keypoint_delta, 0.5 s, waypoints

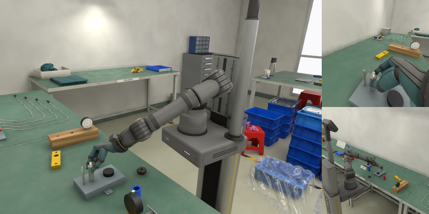R -221 443 651, -45 76 -46, -71 1 71, 2, tips 8 30 103, 14 51 106, 5 38 53. Base. Camera 1324, 1 32 95, 100 -3 0

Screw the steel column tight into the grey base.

R506500499486500511494499506t507515494i502483492m500499501 B500500500
